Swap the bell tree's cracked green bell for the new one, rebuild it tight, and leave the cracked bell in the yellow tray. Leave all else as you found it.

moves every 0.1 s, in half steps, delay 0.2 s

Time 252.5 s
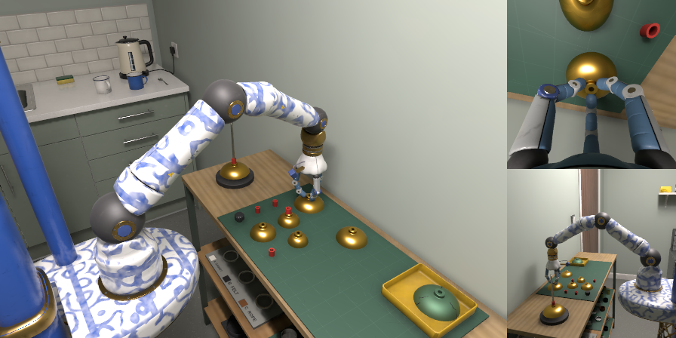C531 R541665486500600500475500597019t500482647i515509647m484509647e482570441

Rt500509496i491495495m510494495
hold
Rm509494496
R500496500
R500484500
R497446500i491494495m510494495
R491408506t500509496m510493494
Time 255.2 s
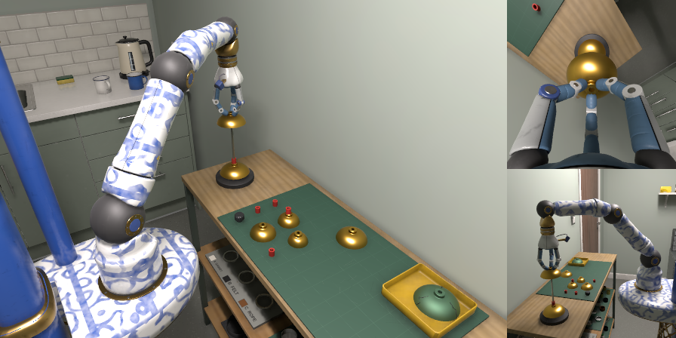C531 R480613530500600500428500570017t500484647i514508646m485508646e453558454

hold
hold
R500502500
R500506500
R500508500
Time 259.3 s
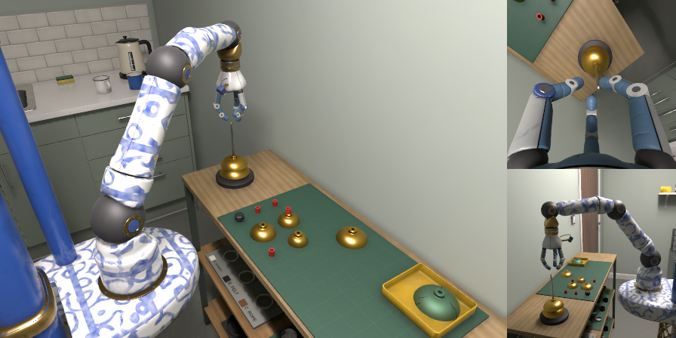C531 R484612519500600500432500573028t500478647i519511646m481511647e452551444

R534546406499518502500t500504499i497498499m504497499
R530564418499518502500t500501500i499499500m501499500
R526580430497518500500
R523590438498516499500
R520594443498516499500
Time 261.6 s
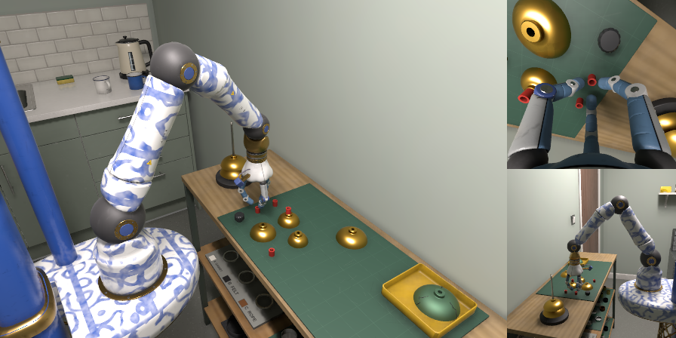C531 R500664478500600500459500591025t500479647i518510646m482510646e459549432

R498528499e505510516
R498526499
R500516500
hold
hold
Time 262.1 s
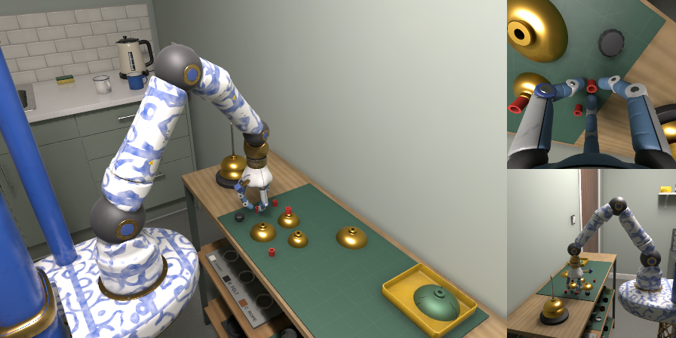C531 R499670478500600500459500591025t500479647i518510646m482510646e461550435

Rt500503500i498499500m502499500
Rt500505500i496498500m504498500
Rt500505500m504498500
Rt500505500i496498500m504498500
Rt500505500i496498500m504498500
Rt500505500i496498500m504498500
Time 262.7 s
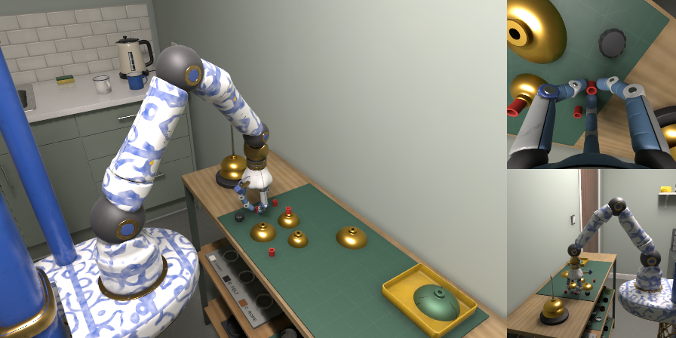C531 R499670478500600500459500591017t500484647i515508646m485508647e461551435

Rt500501499i499499499m502499499
Rt500504498i495497497m506497497
Rt500507496i492495495m509495495
hold
Rt500506497
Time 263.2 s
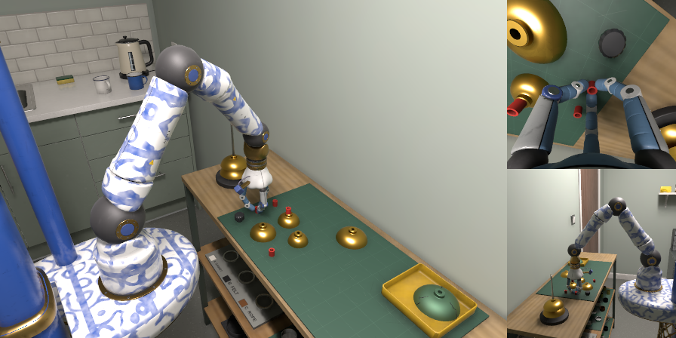C531 R499670478500600500459500591012t500487647i513507646m487507647e461551435

hold
Ri492496496
R500492500
R500454500
R499414502
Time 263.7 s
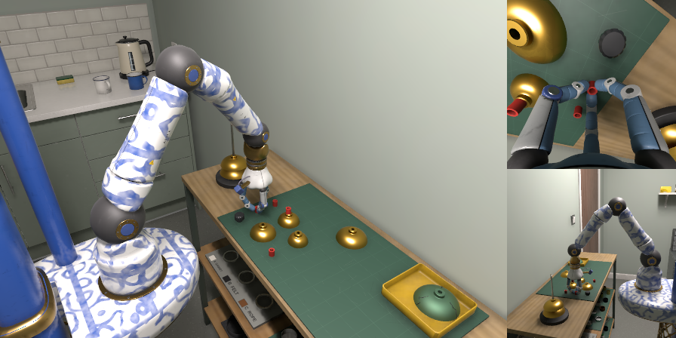C531 R499670478500600500459500591011t500488646i513507646m488507646e461550435

R497390508500498500500
R493390520500496500500
R488398536500490500500
R483402550499486502500
R479404559499484502500
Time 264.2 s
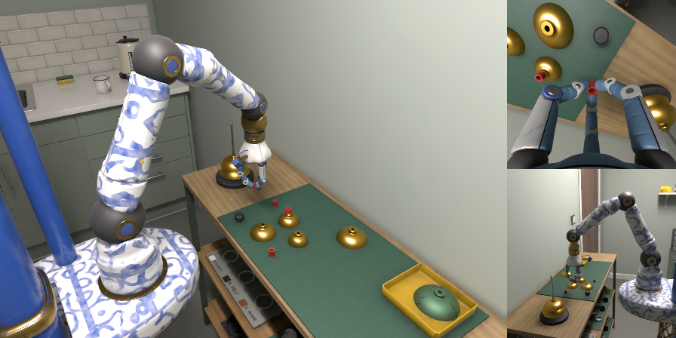C531 R498647481500600501458500591011t500488646i513507646m488507646e452544428

R480406562499484502500
R478408563500482500500
R477412565500482500500
R473420574500482500500
R469436586500482500500
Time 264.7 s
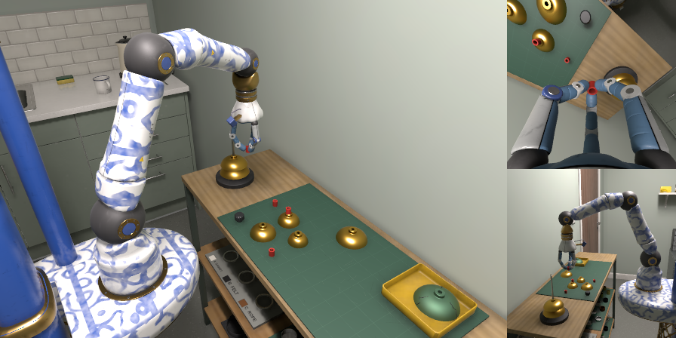C531 R493623496500600500445500583011t500488646i513507646m488507646e448543430

R466458597500482500500
R463476604500484500500
R462490603502484501500
R465502596502486501500
R476520567502490501500
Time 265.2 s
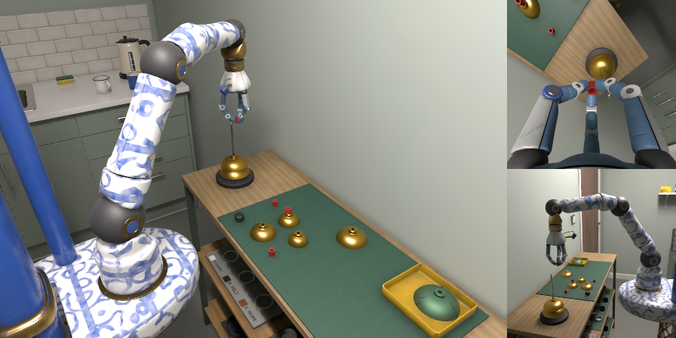C531 R484610521500600499432501573011t500488646i513507646m488507646e452552447

R486536537
R495530514
R498518503
R500510500500498500500
R500510500
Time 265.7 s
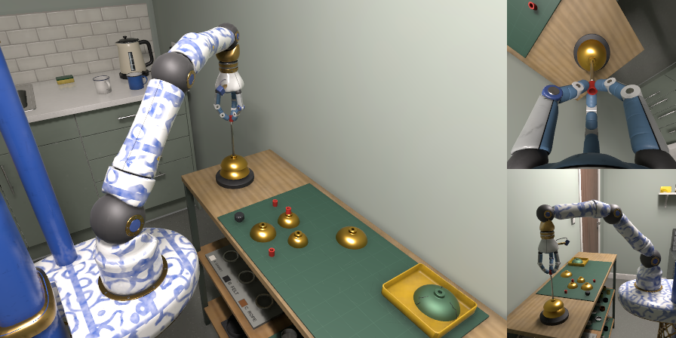C531 R480615531500600500429500570011t500488646i513507646m488507646e453558454

hold
hold
hold
R500526500
R500552500501500498500
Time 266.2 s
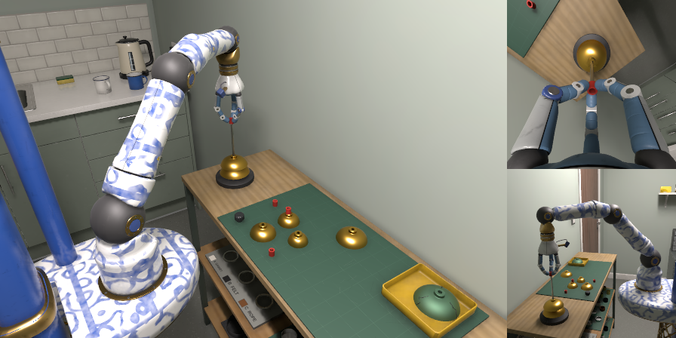C531 R480617531500600500428500569011t500488646i513507646m488507646e453558454

R500562497509500491500
R498554496517500483500
R496550495524500478500
R495550496526500474500
R496550495525500476500
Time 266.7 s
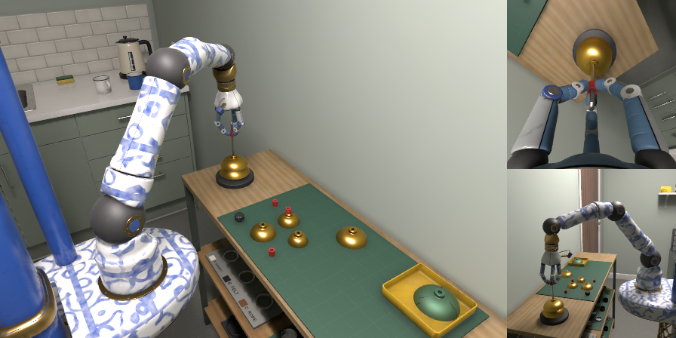C531 R480630531508599507428500569011t500487646i513507646m488507646e452555451

R496548495521500481500
R497550498513500489500
R498550499
R500542500i494496497m510495494
R500528500t500504498i496497498m507497496
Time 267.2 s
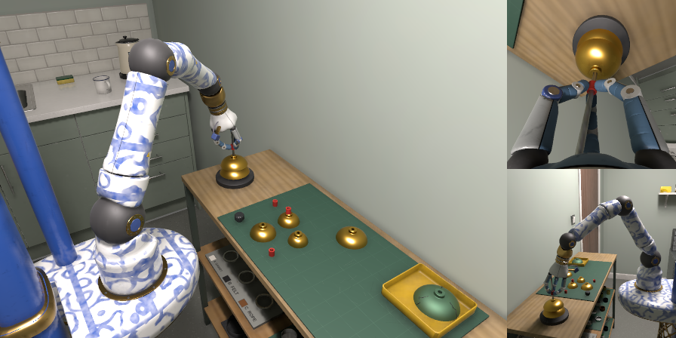C531 R480643530523594524428500570011t500487646i512507645m487507647e445549444

R500512500t500501500i498499500m502499499
R500504500t500499500i500501500m499500500
Rt500499500i501501500m499501500
Rt500498500i502501500m499501500
Rt500498500i502501500m498501500
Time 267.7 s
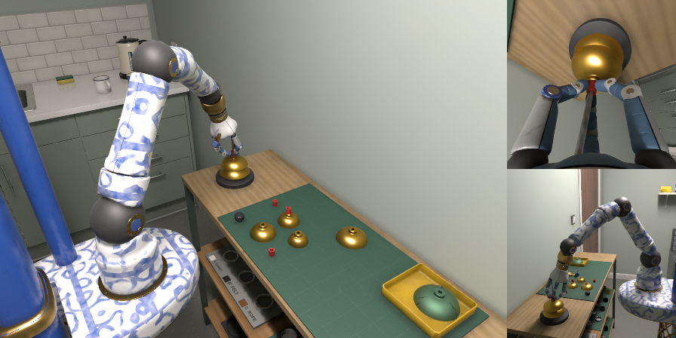C531 R480648530523594524428500570014t500486647i513508646m485508647e446550447

Rt500494500i505503500m496503500
Rt500493500i506503501m495503500
Ri504502501m497502500
hold
hold
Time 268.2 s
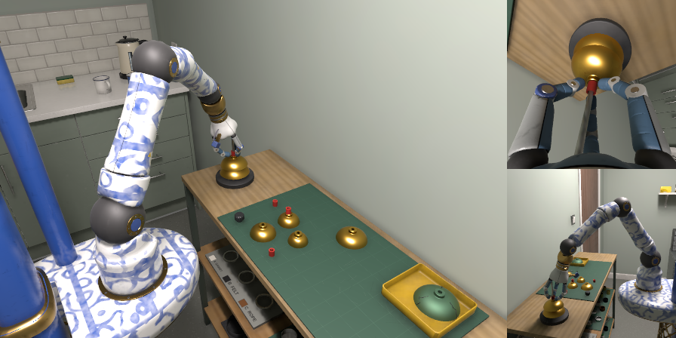C531 R480648530523594524428500570027t500478647i518511646m481511647e446550447

R500496500i501500500
R500488500
R500458500
R500430500
R502426501491500509500
R503440502483500517500
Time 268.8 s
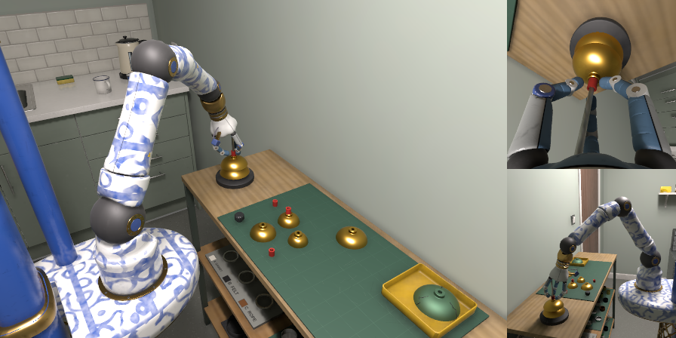C531 R480642530523594524428500570028t500478647i519511646m481511647e445548444

R506452505476500522500
R504454505476500522500
R504454505476500522500
R505456504479500522500
R502474501487500515500
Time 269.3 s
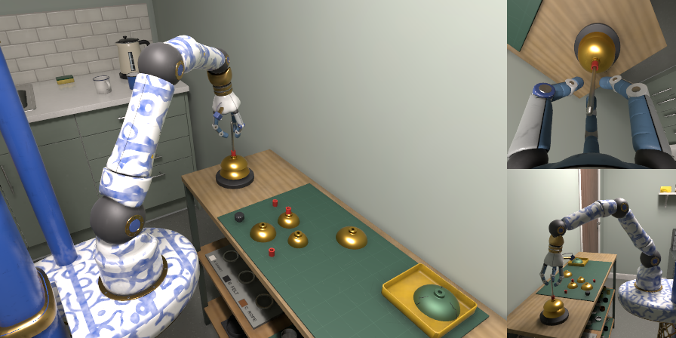C531 R480627531508599508428500570029t500478647i519511646m481511647e451554450

R500490500
hold
hold
hold
hold
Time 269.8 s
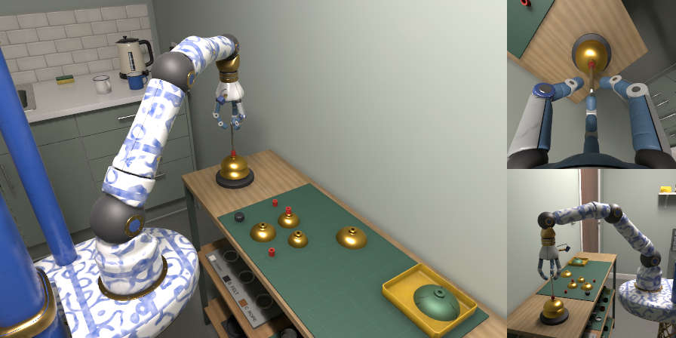C531 R480622531500600500428500570029t500478647i519511646m481511647e453558454

R502462497
R510430490500502500500
R533440465500510500500
R559474439498516499500
R574496423499520502500
R575504421500520500500
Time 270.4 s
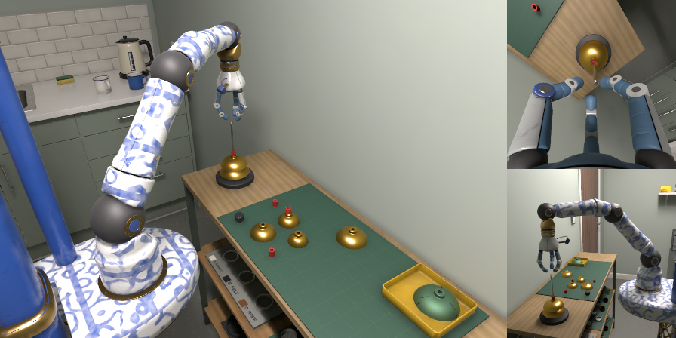C531 R484612526500600501431500573029t500478647i519511646m481511647e454555449

R575512421500520500500
R574518423498520499500
R573526424497522500500
R571532426500524500500
R571538426500524500500
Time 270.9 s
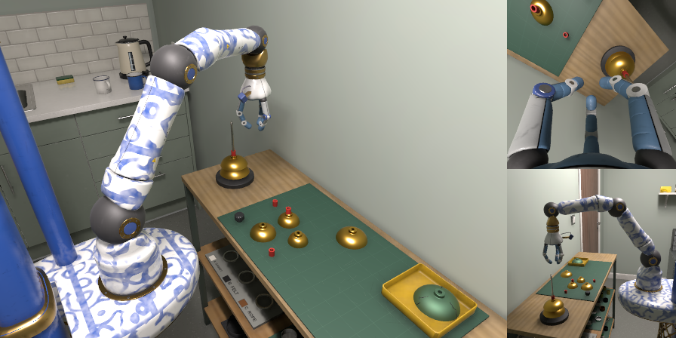C531 R504615506500600500446500584029t500478647i519511646m481511647e458551438

R570540428498522499500
R570542428498522499500
R570540428500522500500
R571540426500522500500
R570540428500522500500
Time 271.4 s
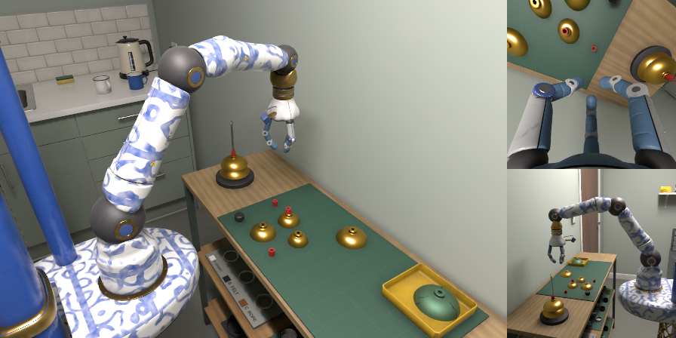C531 R523625487500600500464500593029t500478647i519511646m481511647e464551432

R570542428498522499500
R570540428500522497500
R570540428500522497500
R569540426500520500500
R570540428500520500500
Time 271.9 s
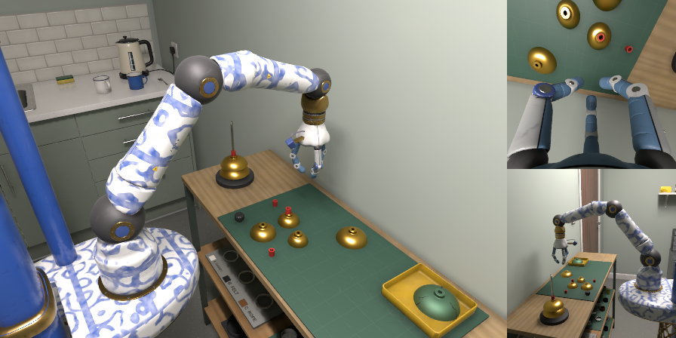C531 R539635470500600500481500598029t500478647i519511646m481511647e472555429

R569542429500522500500
R565542431500524497500
R560544435500524497500
R547562450498516499500
R533576465
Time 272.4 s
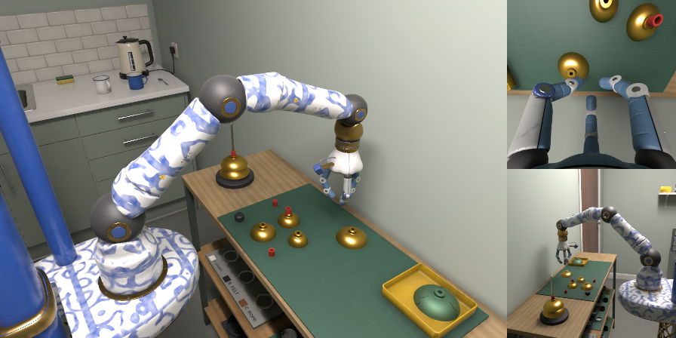C531 R558646452499600500501500600029t500478647i519511646m481511647e484564425

R517554483
R504520495501500498500
hold
hold
R499518502
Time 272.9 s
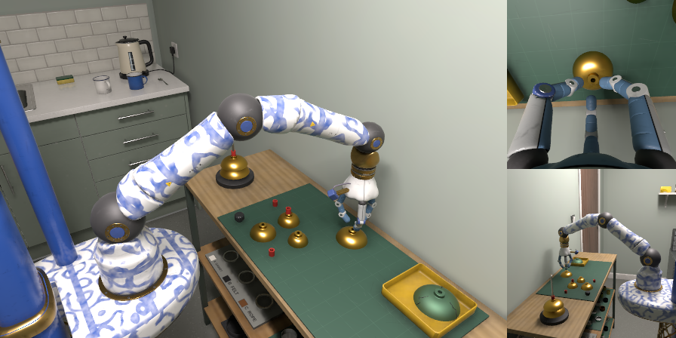C531 R565659444500600500508500600029t500478647i519511646m481511647e491572423

R495536504
R496538502
R497526500
R500512500
hold
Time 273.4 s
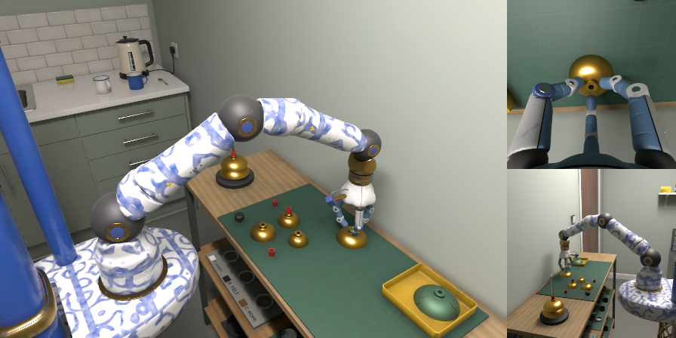C531 R564665444500600500508500600029t500478647i519511646m481511647e492574423

hold
R498502499t500506500i496498500m504498500
R498498499
Rt500506500i496498500m505498500
Ri496498500m505497500
Rt500501499i496498500m501500500
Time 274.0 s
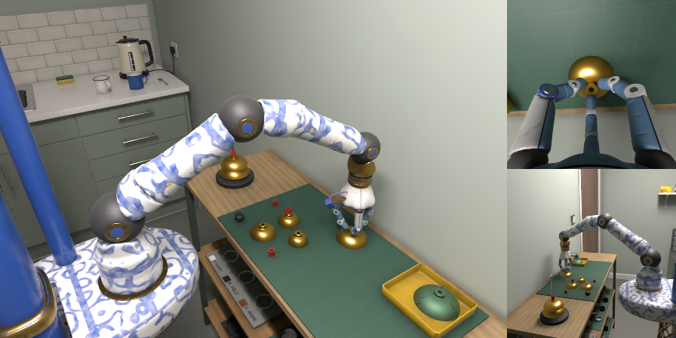C531 R564665444500600500508500600021t500482647i516509646m484509647e492573423

Rt500503499i499499500m502499499
Rt500507497i495497497m507496496
Rt500511495i490494494m513493494
Rt500513494i487492492m515491492
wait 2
R502496501
R502486501
R498448503
R491414509
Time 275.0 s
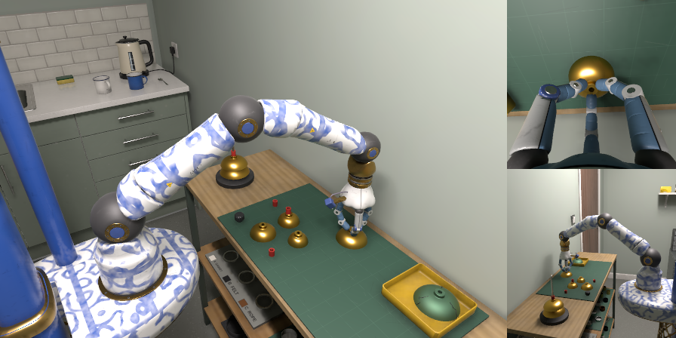C531 R564665444500600500508500600017t500484647i514508646m485509646e492573423

R474408526500494500500
R457424543500486500500
R442440559500480500500
R434448566499478502500
R432452572499478502500
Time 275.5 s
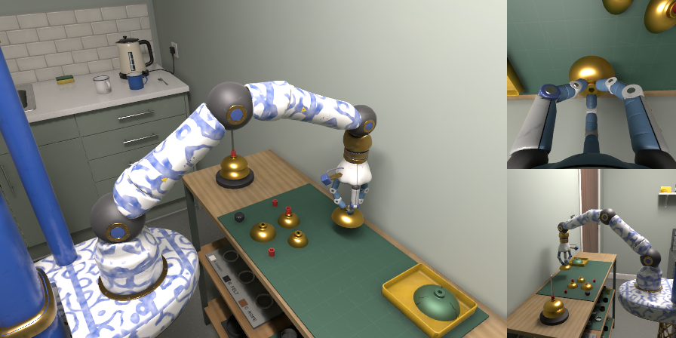C531 R558646451501600500502500600017t500484647i514508646m485509646e482563424

R431452574500478500500
R430452572500480500500
R429452570500480503500
R432454569500478503500
R432452572500478500500
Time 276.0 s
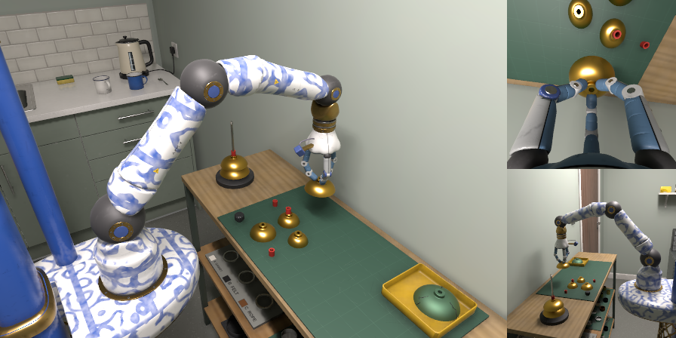C531 R542635467501600500484500599017t500484647i514508646m485509646e473555428

R431452571500478500500
R430452572500478503500
R431454571500478503500
R432454572500480500500
R431454571500480500500
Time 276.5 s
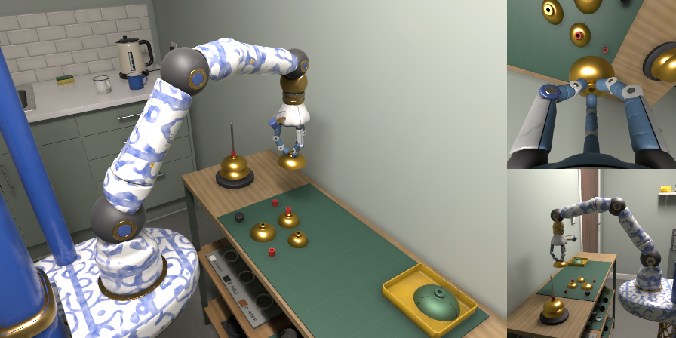C531 R522622488500600500464500593017t500484647i514508646m485509646e462550433

R430454572502478501500
R430460572502476501500
R429464574500474500500
R427474576499478502500
R425482576500480500500
